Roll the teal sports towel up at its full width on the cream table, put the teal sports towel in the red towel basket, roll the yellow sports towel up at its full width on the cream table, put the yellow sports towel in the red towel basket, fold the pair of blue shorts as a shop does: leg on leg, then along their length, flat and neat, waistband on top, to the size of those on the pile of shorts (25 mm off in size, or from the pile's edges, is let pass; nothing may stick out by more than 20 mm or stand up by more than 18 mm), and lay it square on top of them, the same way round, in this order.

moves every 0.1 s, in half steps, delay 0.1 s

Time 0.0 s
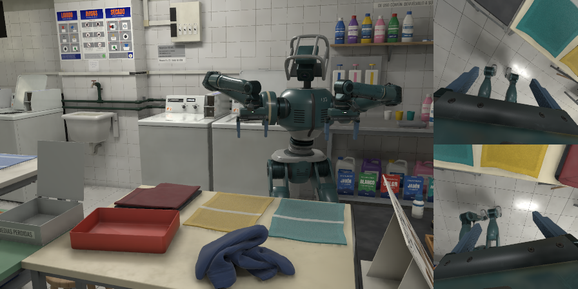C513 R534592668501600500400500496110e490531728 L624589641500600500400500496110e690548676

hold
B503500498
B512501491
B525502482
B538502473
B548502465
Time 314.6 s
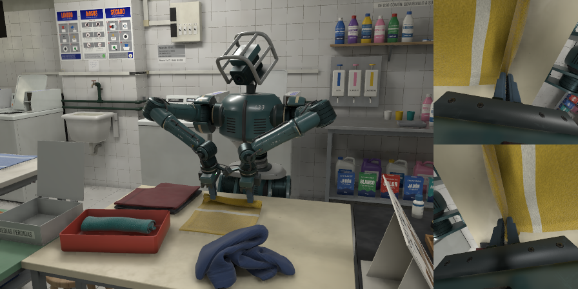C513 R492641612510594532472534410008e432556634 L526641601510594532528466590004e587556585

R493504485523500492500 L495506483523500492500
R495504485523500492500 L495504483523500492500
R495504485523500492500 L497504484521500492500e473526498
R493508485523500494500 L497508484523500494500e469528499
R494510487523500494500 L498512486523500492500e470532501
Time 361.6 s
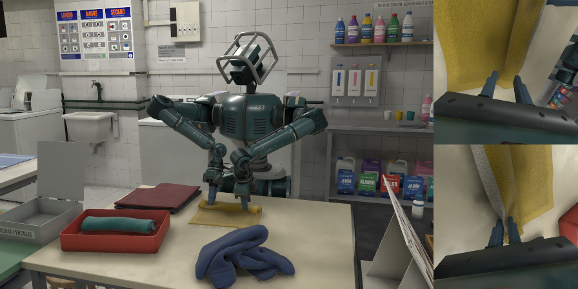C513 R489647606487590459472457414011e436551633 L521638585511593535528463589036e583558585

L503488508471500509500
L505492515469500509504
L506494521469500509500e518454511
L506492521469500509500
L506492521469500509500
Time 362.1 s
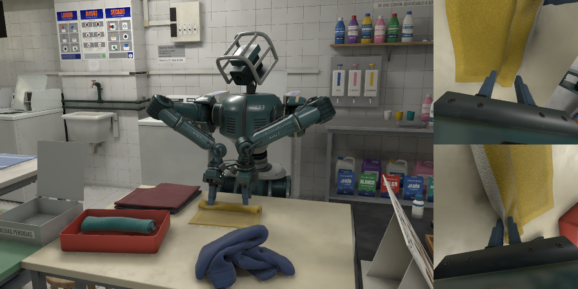C513 R489647606487590459472457414011e436551633 L522635588504599512530488595040e588549586

L506494521469500509503
L506500521473500509500
L505504519475500508500
L507508517477500508500
L505508517477500508503e481480507
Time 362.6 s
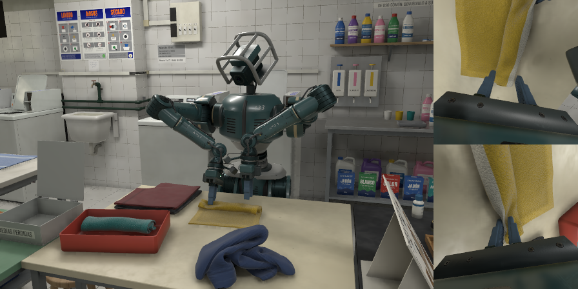C513 R489647606487590459472457414011e436551633 L523635593496599485530515594043e589540589

L505508519479500506500e476486504
L505508519481500505500e476496502
L504506512487500504500
hold
hold
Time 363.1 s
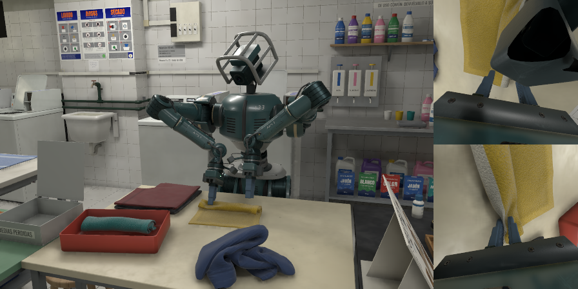C513 R489647606487590459472457414011e436551633 L525636598490594468529534590046e584538590

hold
L499522492488498504510
L496540488481498507509
L497538492485500507500
L497524496e494532491
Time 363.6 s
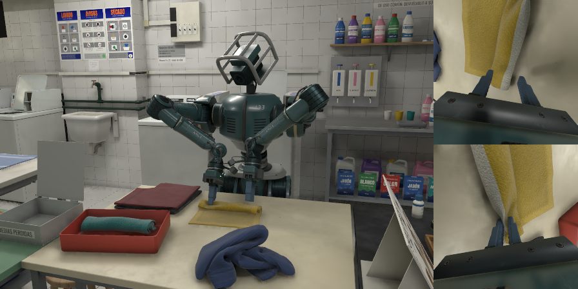C513 R489647606487590459472457414011e436551633 L525641596488591461527541587055e581542589

L500518500500500500500e510530488
L500516498504500497483e511528490
L499514494506500497500
L497512492506500499479
L497508492502500500500
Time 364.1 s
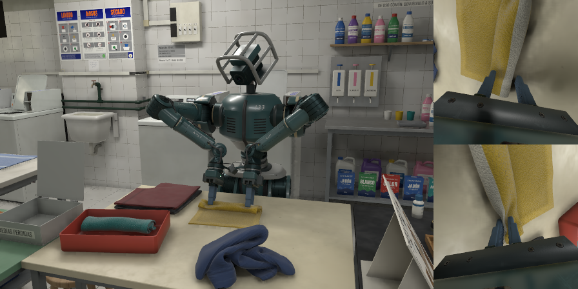C513 R489647606487590459472457414011e436551633 L524646595488591461527541587034e582549586

L499504494496500501490
L500502498496500501490
L500502500498500500490
L502502502500500500491
L503502504500500500493
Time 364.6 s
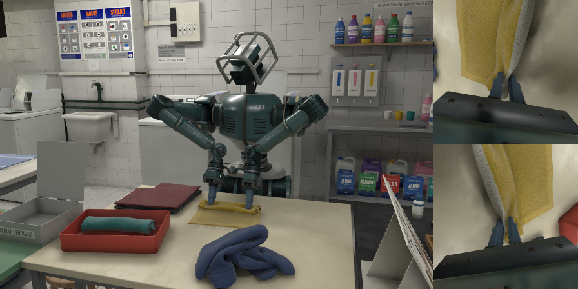C513 R490647606487590459472457414011e436551633 L524646594487591460527542587014e581550586

L502504502500500500494
L502504502500500500495
L502504500502500500495
L502504500502500498495
hold
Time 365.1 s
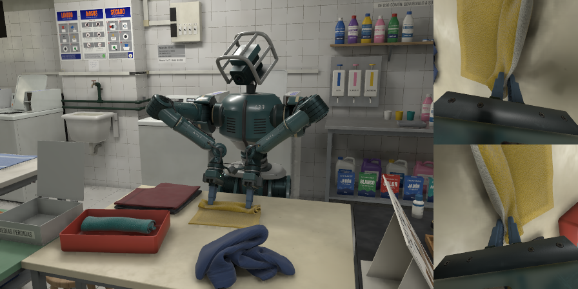C513 R490647606487590459472457414011e436551633 L524646595486591460527543586010e581550586

hold
R501502504506500499500 L507502503504498499500
R501500508512500498500 L510498509510498496500
R509496519517500495500 L516496522515500493500
R515494530521500494500 L519496531521500492500
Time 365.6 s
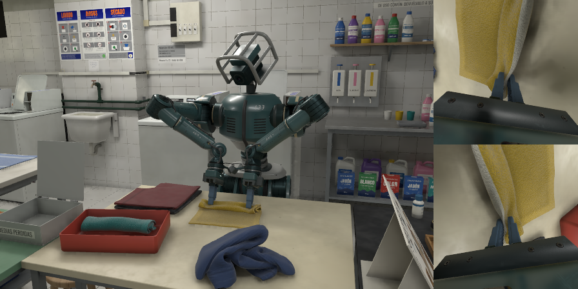C513 R490646607488592462472460413011e436551633 L524646596488592462527540588010e582549586

R518494537523500492500 L521494539523500492500
R518494534525500492500 L520494535525500492500
R511494520529500491500 L514496522529500489500
R505494505531500491500 L507494505531498489500
R502494500533500489500 L504494497533500490500
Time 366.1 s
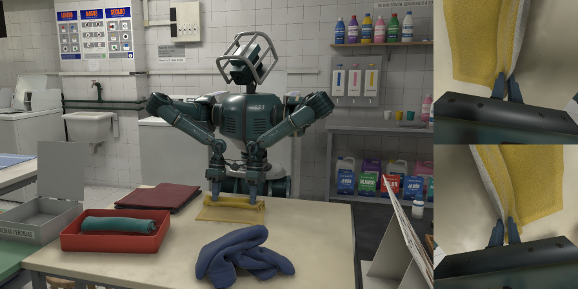C513 R494645614494598482470481406010e434549635 L529644603495598482530519594009e587547587

R502494498533500489500e489508506 L504494497533500490500
R502494498533500489500 L504494497533500490500e512512498
R502492498533500489500 L502492498533500489500
R500492498531500489500 L499494496531500489500
R499496494527500489500 L499496494527500491500
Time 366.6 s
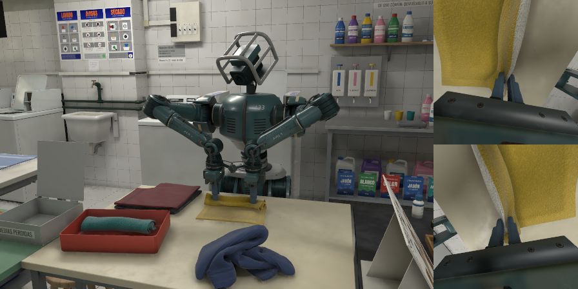C513 R494643614503599511470511405010e432552636 L529642603503599510530489595009e591549587

R497496492525500492500 L499496492525500492500
R496496490525500492500 L498496490525500492500
R496496490525500492500 L498496490525500492500
R496496490525500492500 L498496488525500492500
R493496485523500492500e514520488 L498498486523500492500
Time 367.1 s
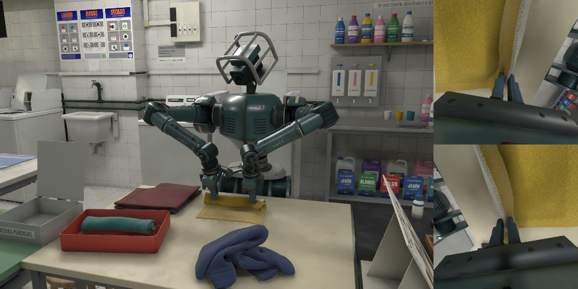C513 R493642611511594534472535411010e432559634 L529641601511594533528465590009e590556585

R493498481523500492500e520518485 L495498483523500492500
R492498479523500492500e520526485 L494498479523500492500
R492498477523498492500e525528482 L494500475523500492500
R487504470525500492500 L493506469525500492500
R486510464525500494500 L490510463525500492500
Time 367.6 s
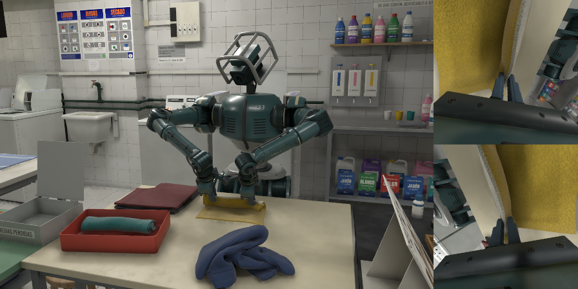C513 R492641606517583552475555420010e436565630 L527640596516584552525446580009e585563584

R489514469517500495500 L491512469517500493500
R490514479508498497500 L494514479510502496500
R494512487504500499500 L497514484504502497500
R494512487504500499500 L498514486504500497500
R494510491
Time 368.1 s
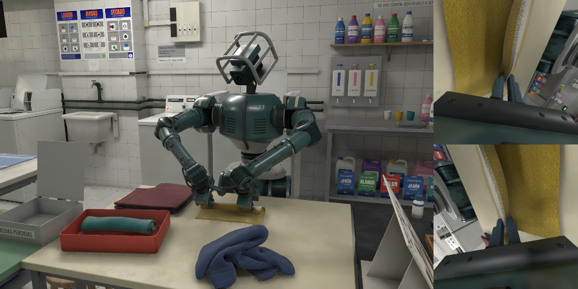C513 R490643600520575563478567429009e444573626 L525643589520575563523434571009e576572585

hold
R498502500
hold
R498502498500500502510
R497500496498500502500
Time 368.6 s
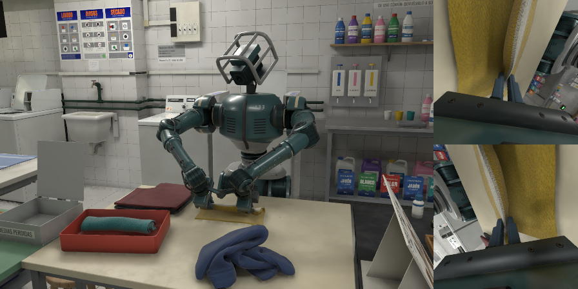C513 R490644599521574564478568430010e446575626 L524644588520574564522433571009e574573585

R495500493497500505510
R496498490495500505500
R496496488492500503503
R496492488487500504500
R496488487483500505503
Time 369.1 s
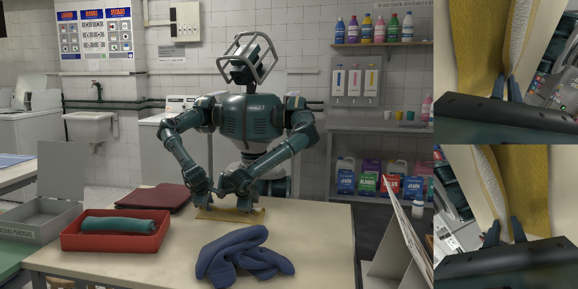C513 R489644597519576562477565428025e446574625 L525644588521574564522433571009e574573585

R498486486481500505500
R498488486481500507503
R496486490481502507500e482462511
R497484496479502508500 Le498496500
R500484500477500508500
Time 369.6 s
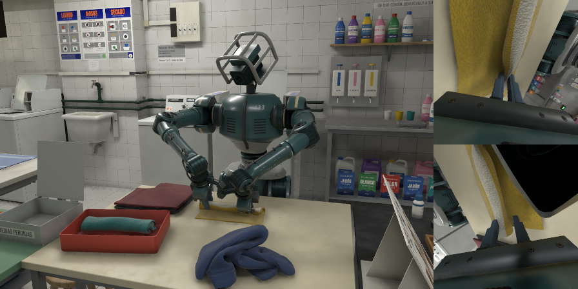C513 R488641594515586548473550418031e442567627 L525644588521574564522433571009e574573585

R500484500475500508505
R500484500475500508500
R500482500475500508500
R503488508473500511500
R507492515471500511504
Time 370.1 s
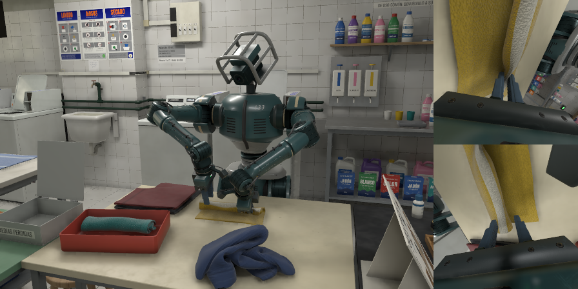C513 R488637594508596528470529409036e436557632 L525644588520574564522433571009e574573585

R508494521469500511500
R508494521467500511500
R508494521467500511500e499454516
R508494521469500509503e504456513
R508498521473500509500
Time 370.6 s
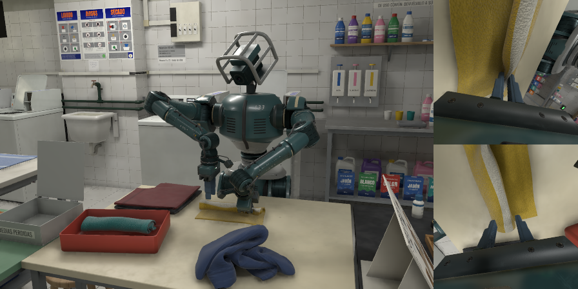C513 R489635599499600499469499405040e433546636 L525644588521574564522433571009e574573585

R506506521477500508500
R505510519477500508500
R505508519477500508503
R508508521477500508500
R507508519479502510500
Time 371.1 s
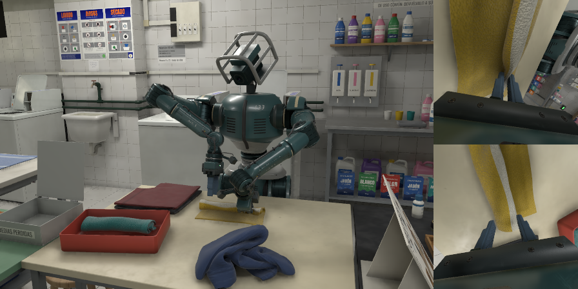C513 R491636604492597477470475408046e435540637 L525644588521574564522433571009e574573585

R504506512
R501502504496500501500
R500500500
R500500500500500500500
hold
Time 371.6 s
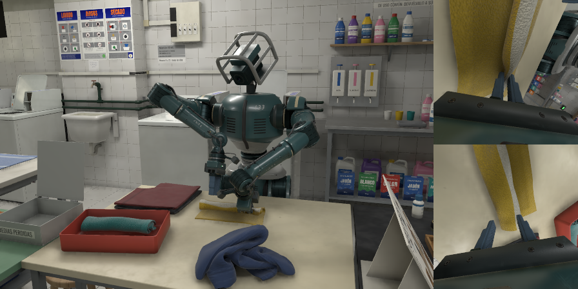C513 R492637607489594467471465411046e438540636 L524644588521574564522433571009e574573585

R499500496502500500489
R495502481513500496500
R492504463525500492479
R490504451529500489500e490512502
R490502451531498489486e491520497
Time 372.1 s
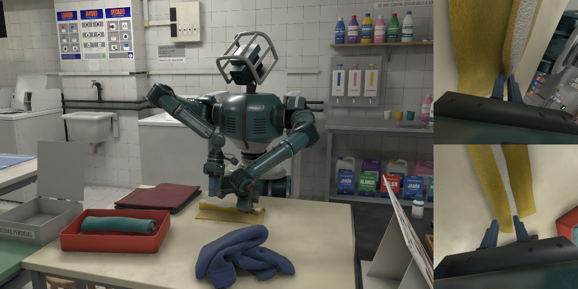C513 R491637603491597476470474408028e437541636 L525644588521574564522433571009e574573585

R488502451531498489500e496530490
R488504453531498489493
R492518465527498489500
R494530475525500490500
R492536479523500492500
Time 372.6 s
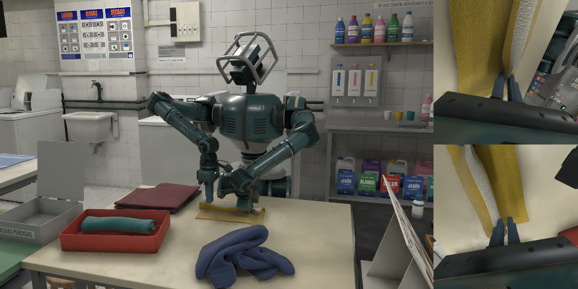C513 R488639591500600502470502405009e436549633 L525644588521574564522433571009e574573585

R493536481519500495500
R496536488512500496500
R500534498504500499509
R501520506498500500500e504502497 L500502500
R502506512496500501518
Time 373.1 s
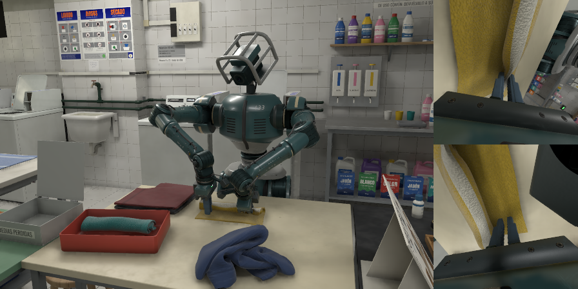C513 R488648588505598517470518406012e439560629 L525644588521574564522433571009e574573585

R505498515492500501500
R504500513492500503500
R504500510
hold
hold
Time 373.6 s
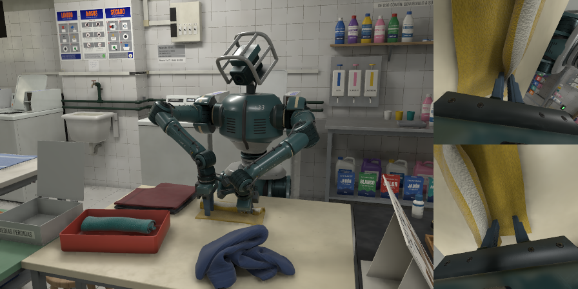C513 R488649591503599512470512405030e438557630 L525644588521574564522433571009e574573585

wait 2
R498490498498500500497
R496480499494500501506
R499468504487500504500
R502460514483500505512
R505456517481500505500
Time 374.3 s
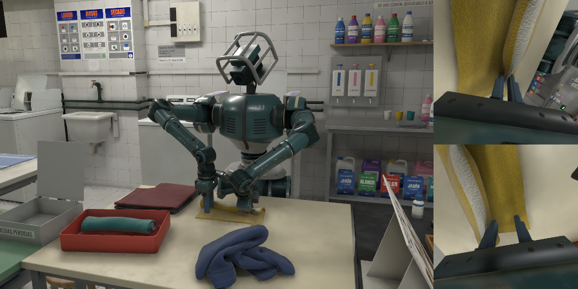C513 R488645591502600507470508405036e437554632 L525644588521574564522433571009e574573585

R507460519479502508504
R509476527477502510500e507448515
R512492537473500511503e512454510
R513500542473500511500e509474505
R515500544471500511503e504494499
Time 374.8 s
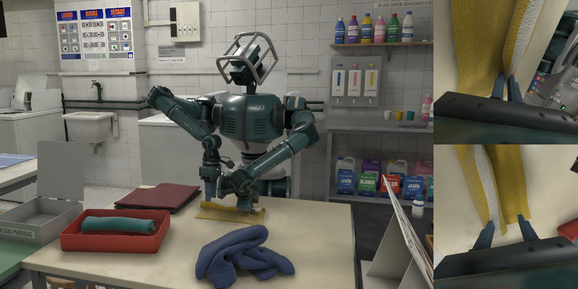C513 R490637599495599484470483406051e437540636 L525644588520574564522433571009e574573585

R515500542471500511500
R514504538471500509504
R505522519475500508500
R498538500481500507500
R497536494
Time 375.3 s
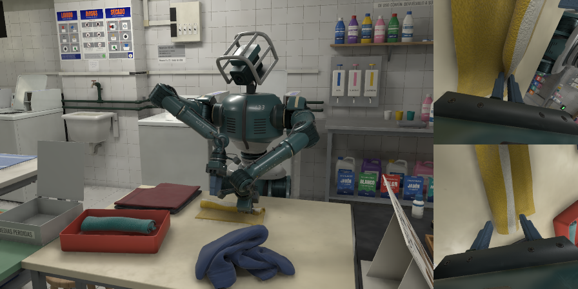C513 R493638607488592462472460413058e440541634 L525644588520574564522433571009e574573585

R499524496
R500518498502500500500
R500518498504500497482
R499514496506500497500
R497510492506500497471e488514504
